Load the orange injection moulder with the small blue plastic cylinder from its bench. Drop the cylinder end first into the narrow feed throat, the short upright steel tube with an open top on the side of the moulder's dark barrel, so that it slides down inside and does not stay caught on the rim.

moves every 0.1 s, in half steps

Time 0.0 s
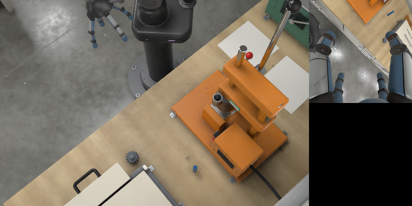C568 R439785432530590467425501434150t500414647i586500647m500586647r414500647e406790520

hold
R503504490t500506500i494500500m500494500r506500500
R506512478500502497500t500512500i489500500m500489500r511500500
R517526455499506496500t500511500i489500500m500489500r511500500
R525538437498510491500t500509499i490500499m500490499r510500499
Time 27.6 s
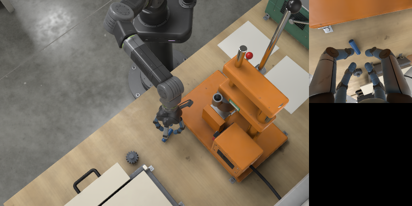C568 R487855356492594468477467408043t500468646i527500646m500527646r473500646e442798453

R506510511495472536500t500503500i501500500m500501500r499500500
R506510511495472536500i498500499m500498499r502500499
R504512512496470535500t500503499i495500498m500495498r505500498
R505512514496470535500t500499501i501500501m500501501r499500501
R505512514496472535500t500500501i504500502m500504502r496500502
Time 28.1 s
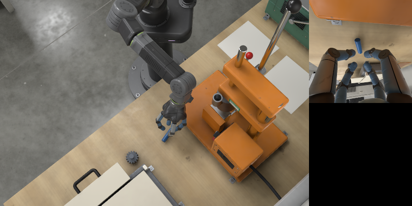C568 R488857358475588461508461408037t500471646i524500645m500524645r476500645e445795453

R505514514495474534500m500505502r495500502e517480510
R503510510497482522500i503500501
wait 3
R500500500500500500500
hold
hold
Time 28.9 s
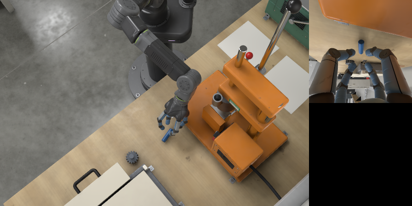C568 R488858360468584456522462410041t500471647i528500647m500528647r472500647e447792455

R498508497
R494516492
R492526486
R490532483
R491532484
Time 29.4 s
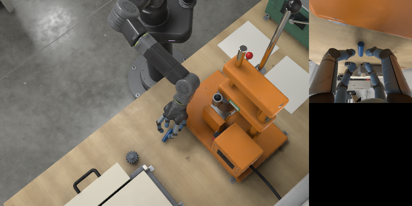C568 R486863357468584456522462410041t500471647i528500647m500528647r472500647e447795453

R493526488
hold
R498508497
hold
hold
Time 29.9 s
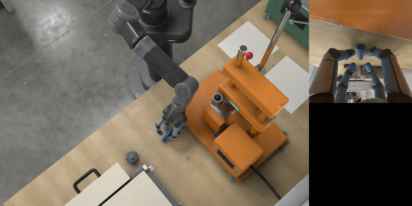C568 R486866356468584456522462410041t500471647i528500647m500528647r472500647e447797452

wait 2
R500504500
R501508502
R501514502
R503514500498500501500
R500512500
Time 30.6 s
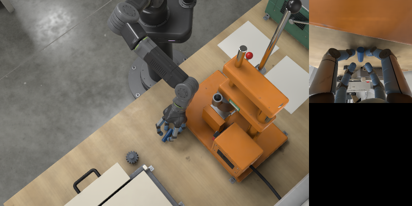C568 R486868356468584456522461411040t500472647i528500647m500528647r472500647e447797451

R500508500
R500500500
hold
hold
Rt500498500
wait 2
Rt500502501i497500500m500497500r503500500
Rt500501500i496500499m500497499r503500499
R499502498t500505498i491500497m500492497r508500497
Rt500506498i491500497m500491497r509500497
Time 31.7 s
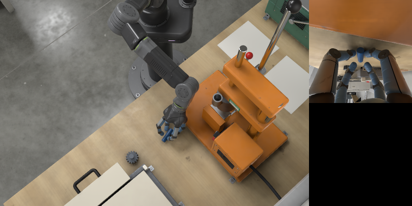C568 R486868356468584455522461411033t500475645i522500645m500523645r477500645e447797451

Rm500493498
Rt500499502i504500502m500503502r497500502
Rt500498500i501499500m500502501r498500501
Rt500501499i497499499m500499500r501500500
Rt500504498i493500498m500495498r505500498
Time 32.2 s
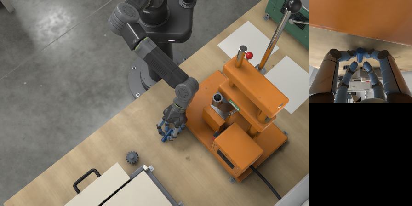C568 R486868356468584455523461411028t500476645i520500645m500521645r480500645e447797451

Rm500495498r505500498
R500502500
hold
R500504500i497498499m500499500r501500500
hold
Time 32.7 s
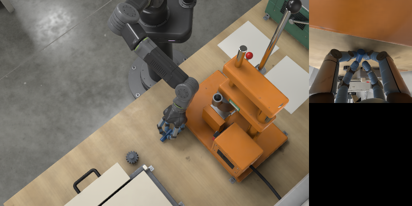C568 R486868356468584455523461411023t500478645i517502645m500517643r484500643e447797451

hold
Rt500503500i497498499m500499500
hold
Rr501500500
Rt500504499i496498499m500499500r502500500
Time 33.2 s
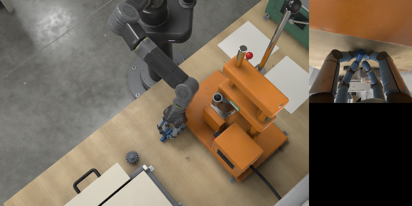C568 R486868356468584455523461411021t500478646i517502645m500516643r484500643e447797451

hold
Rm500498500
hold
R500498500t500504499i495497498r501500500
R500484500
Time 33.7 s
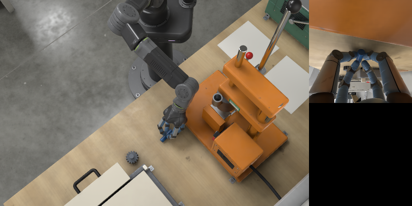C568 R486868356468584455523461411018t500479646i517503645m500514643r486500643e447797451

R500466500502500499500
R501438502502504493500
R502418503505510486500
R506404505506516478500
R509406506510520470500
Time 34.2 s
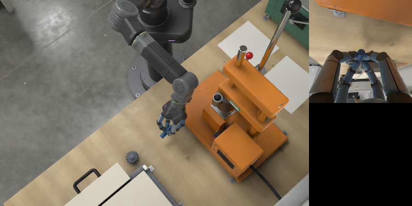C568 R487853357473588460513462408018t500480646i516503645m500514643r486500643e446795453

R512410506511522464500
R512418506511524462500e507492502
R513424508510524463500
R514428509511526464500
R517432512511524464500
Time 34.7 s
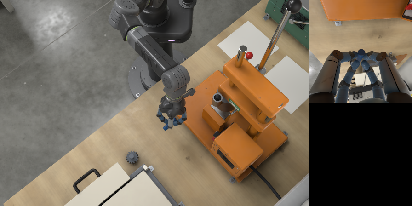C568 R490836359492595471486470406018t500480646i516503645m500514643r486500643e448793454

R517436512511524464500
R517438512510524463500
R517440510511524462500
R516442511513524463500
R516442511513524463500
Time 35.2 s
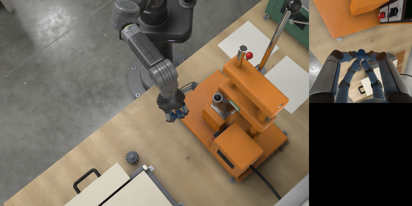C568 R494822362515597479463486408018t500480646i516503645m500514643r486500643e449794453

R517442512511524464500
R517442512510524463500
R517442512510524463500
R514442512510526463500e493492508
R516442511513524463500e492492509
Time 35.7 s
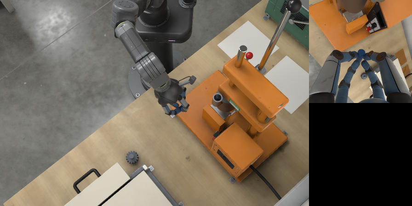C568 R499809364538591481444506417018t500480646i516504645m500514643r486500643e448794453

R517440512511524464500
R518440514511524462500
R518440514510524463500
R518438514511524462500
R521436515510524463500
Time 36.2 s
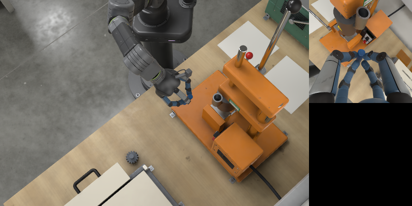C568 R503795367558579479435530430018t500480646i516504645m500514643r486500643e444792456

R521432515511524462500e473502510
R522428516511524464500e474502512
R525424517511524464500e478502511
R523424518509522466500e480502510
R521436515509518471500e485500506
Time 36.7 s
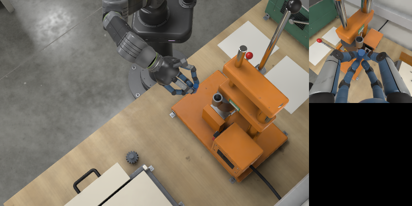C568 R509779371573563473435552445018t500480646i516504645m500514643r486500643e439792458

R514450512505512479500
R510470507502506489500
hold
hold
hold
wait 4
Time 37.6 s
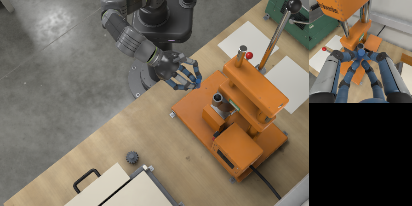C568 R511774372576558471436558449018t500480646i516504645m500514643r486500643e438792459

hold
R512502493497500500500
R529506489494500499500
R550510480486500498500
R562512476480500497500
R565512474479500498500
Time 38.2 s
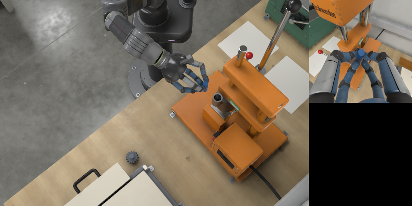C568 R518775369577555467437554445018t500480646i516504645m500514643r486500643e439793458

R558510477482500499500
R542514483
R526518488
R512522493
R505524496
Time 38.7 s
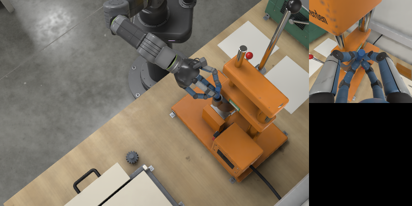C568 R527778365577552463437550440018t500480646i516504645m500514643r486500643e441795455

R500524500
R498524501
R501522502
R500520500
hold
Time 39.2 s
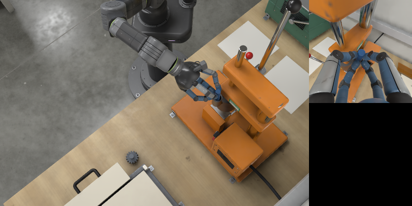C568 R527783365577552463437550440018t500480646i516504645m500514643r486500643e437797456

hold
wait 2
Rt500503498i497497498r499500500
Rt500499500i503497501m500506502r494500502
Rt500494501i509497502m500512503r488500503
Rt500493501i511497502m500514503r487500503
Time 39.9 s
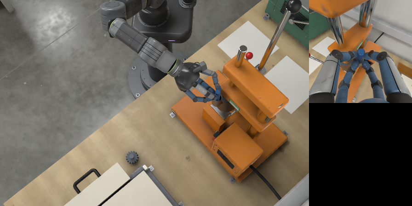C568 R527784365577552463437550440024t500478646i519502646m500518645r482500645e437797456

Rt500493500i510497501m500510502
Rt500497500i506499501
Ri502499500
hold
R495498504t500498500i502500500m500502500r497500500e496494508
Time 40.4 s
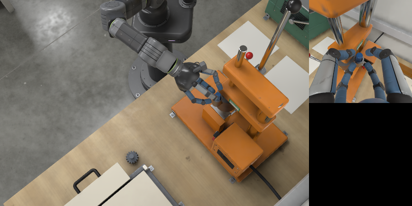C568 R527784365577552463437550440040t500472647i528500647m500528647r473500647e437797456

R484494509
R464488519t500495500i505500500m500505500r495500500
R444484529r496500500
R430478547t500496500i505500500m500505500r495500500
R425476563t500496500i505500500m500505500r495500500
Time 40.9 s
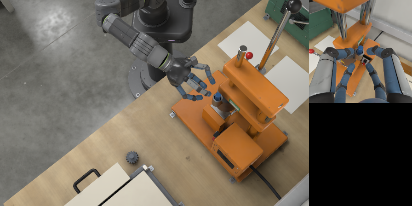C568 R518781370577552463437550440050t500467647i533500647m500533647r467500647e430796460

R429476575t500496500i505500500m500505500r495500500
R440480577t500495500i505500500m500506500r495500500e439494562
R456484568i504500500r496500500
R469488553t500494500i506500500m500506500r494500500
R481494531
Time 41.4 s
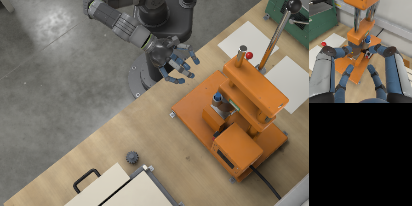C568 R506777385577552462437550441064t500460647i540500647m500540647r460500647e418796473

R492496516
hold
hold
R500500500
hold
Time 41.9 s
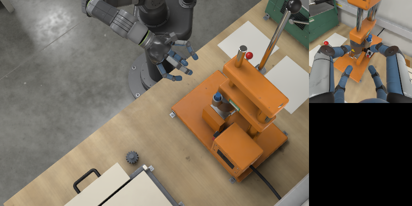C568 R505776387577552463437550440070t500457647i543500647m500543647r457500647e417796474

hold
hold
hold
hold
hold
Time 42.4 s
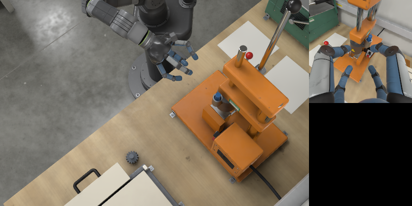C568 R505776387577552463437550440070t500457647i543500647m500543647r457500647e417796474

done
